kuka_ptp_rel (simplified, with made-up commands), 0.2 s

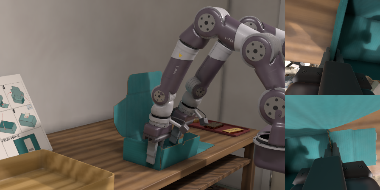R joints -23 31 27 92 -37 14 58, 507 -38 39, 35 -1 -94, -1 -100 0, 6. L joints 2 26 28 101 7 18 -12, 453 195 33, 13 -3 -99, -5 -100 3, 19. Torso joints 633. Base. Camera -269 1376 503, 54 -82 -18, -83 -56 5

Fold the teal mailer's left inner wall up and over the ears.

R: PTP_REL {A1 0.00, A2 -0.05, A3 0.06, A4 0.00, A5 -0.07, A6 -0.02, A7 0.07}
R: GRIP(0.0)
L: PTP_REL {A1 -0.04, A2 0.10, A3 -0.19, A4 -0.16, A5 -0.60, A6 0.76, A7 0.62}
L: GRIP(9.4)
